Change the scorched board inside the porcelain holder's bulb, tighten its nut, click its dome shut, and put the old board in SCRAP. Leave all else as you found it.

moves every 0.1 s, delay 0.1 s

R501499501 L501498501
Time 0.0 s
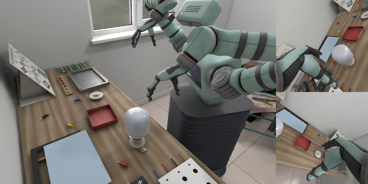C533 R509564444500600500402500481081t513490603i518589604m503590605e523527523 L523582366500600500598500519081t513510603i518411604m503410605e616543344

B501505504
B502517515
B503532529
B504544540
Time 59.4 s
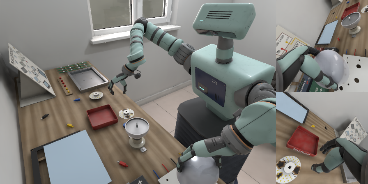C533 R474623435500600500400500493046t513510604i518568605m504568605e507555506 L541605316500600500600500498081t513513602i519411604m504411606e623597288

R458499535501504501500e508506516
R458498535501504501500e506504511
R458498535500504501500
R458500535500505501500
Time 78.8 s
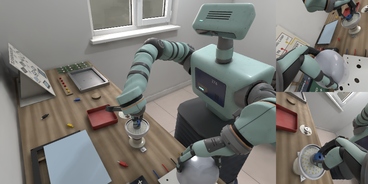C533 R500621375500600500539500592019t512523604i518555606m503554605e518560419 L541605316500600500600500498081t514513602i518411604m504411606e623596288

R501499502500531500500t499499500i501500500m500501500
R501499502500517500500t499499500i501501500m500501500
R501499502t500498500i500501500m500502500
Rt500498500i500502500m500502500
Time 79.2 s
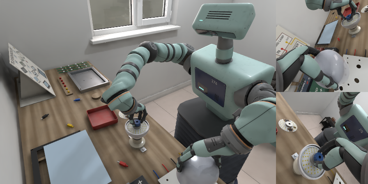C533 R500621375500600500571500570023t511521604i519557606m503556605e512565423 L541605316500600500600500498081t514513602i518411604m504411606e623597288

Rt501495500i500506500m500506500
R501499502500500500500t501496500i499506499
Ri499504499
R501499502500498500500t501499500i499501499
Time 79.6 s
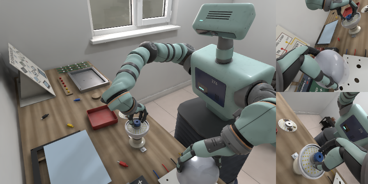C533 R500621375500600500571500570032t512517604i519562605m503561605e512565423 L541605316500600500600500498081t514513602i518411604m504411606e623597288

R502499503500487500500i499499500
R502498503500474500500
R501498502500461501500
R502498502500451501500t500501500
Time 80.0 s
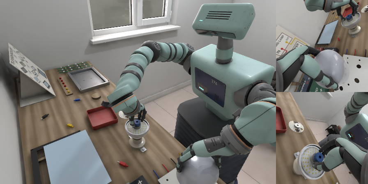C533 R500621375500600500549500587033t513516604i518562605m503562605e515564420 L541605316500600500600500498081t514513602i518411604m504411606e623596288

R502498502500447500500
R501499502500447500500
R500499503500447500500
R500498502499447500500
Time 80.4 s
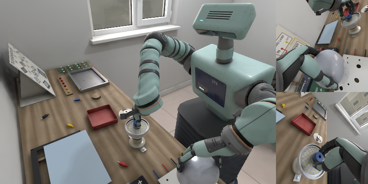C533 R501622375500600501470499595032t513517604i518562605m503562605e520554420 L541605316500600500600500498081t514513602i518411604m504411606e623596288

R500498501499447500500e490484523
R500498501500448500500 Lt498480503m502514501
R500498502500447500500
R501498502500447500500
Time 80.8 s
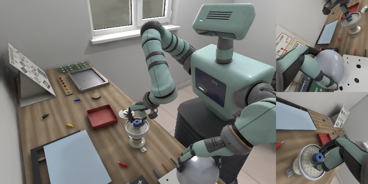C533 R500621375500600500409500542032t513517604i518562605m503562605e516546431 L541605316500600500600500498081t514513602i518411604m504411606e623597288

R501498502500447500500
R501499501500447499500
R500499501499448499500
R500499501499448499500t500502500i500498500m500497500
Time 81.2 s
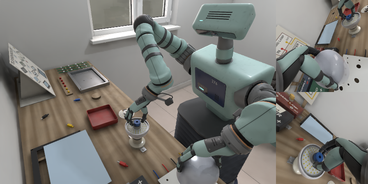C533 R501621375500600501408500461032t513517604i518562605m503562605e509543447 L541605316500600500600500498081t514513602i518411604m504411606e623597288

R500499502500447499500t500504500i500495500m500495500
R499499502500449499500m500495500
R499498501499458499500t500504500i500495500m500495500
R499499500499471499500t500503500i500501500m500495500
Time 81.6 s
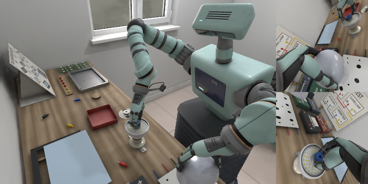C533 R501621375500600501462501407025t513521604i518558605m503557605e501549464 L541605316500600500600500498081t514513602i518411604m504411606e623597288

R500499500499495500500t500503501i500501500m500499500
R500499501500520500500t500504499i500496499m500499499
R501499502500539499500t501514496i500489497m500496498
R501499501500550500500t502519493i499485496m500493497
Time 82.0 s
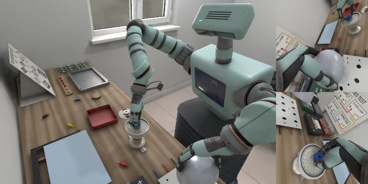C533 R500621375500600501457501410022t512522605i518557605m503556605e500550466 L541605316500600500600500498081t514513602i518411604m504411606e623597288

R501499501500554500500t503520493i499485495m501492497
R501498501500555501500t504522492i499484495m501492497
R500498501500555501500t505523491i499483494
R500498501500555501500
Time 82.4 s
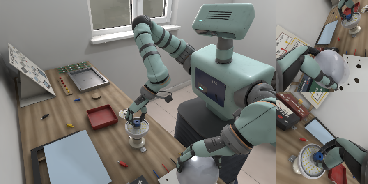C533 R500622375501600500405501468019t511524604i518556605m504554605e507544451 L541605316500600500600500498081t514513602i518411604m504411606e623597288

R501498501500555501500t505524491
R500498501500555501500
R500499501500555500500
R500499501500555500500
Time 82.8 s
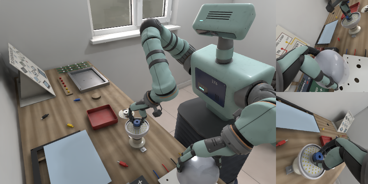C533 R500622375500600500413500549019t512523604i517555605m504553605e515544433 L541605316500600500600500498081t514513602i518411604m504411606e623596288

R500498501500554500500
R501498501500554500500
R501499501500555501500e500529481
R501499502500555501500
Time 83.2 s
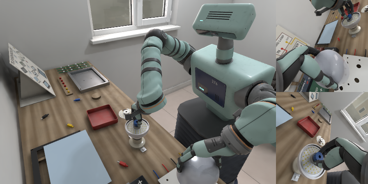C533 R501622375500600500476500597019t511523604i517555605m504553605e520552422 L541605315500600500600500498081t514513602i518411604m504411606e623596288

R501499502500555500500
R500499502500553500500t505519493i500488496m500495498
R500498502500544500500t501507498i500496499m500498499
R501498502500531499500t500499500i500501500m500501500
